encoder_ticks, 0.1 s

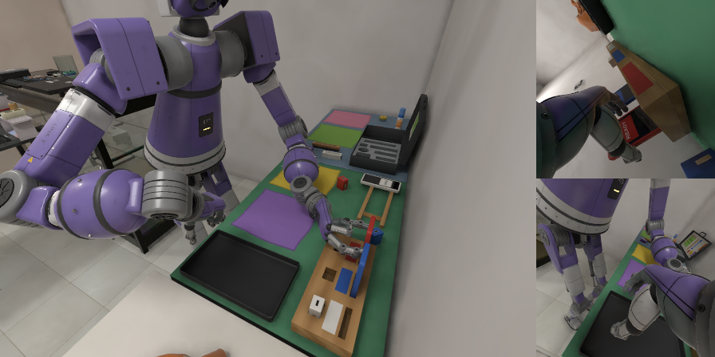R joints 26 54 -18 124 92 -92 -58, 260 -192 917, -17 -4 -99, -25 97 1, 64, tips 15 8 124, 24 86 126, 6 87 125, -10 41 66. L joints 36 26 -55 91 -82 -28 22, 555 54 891, 97 25 2, -25 97 0, 74, tips 15 -2 125, 24 -91 126, 7 -91 126, -10 -40 65. Torso joints 481. Base. Camera 678 -409 1351, -57 61 -55, 74 67 -2
2338,2668,1839,3461,3098,1003,1387,64,15,8,124,24,86,126,6,87,125,-10,41,66,2458,2342,1426,3080,1118,1732,2295,74,15,-2,125,24,-91,126,7,-91,126,-10,-40,65,481,0,0,2048

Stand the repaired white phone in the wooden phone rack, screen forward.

2339,2668,1839,3462,3098,1003,1388,64,15,8,124,24,86,126,6,87,125,-10,41,66,2436,2381,1434,3156,1261,1745,2181,76,15,-1,125,24,-91,126,7,-92,126,-10,-40,66,481,0,0,2048
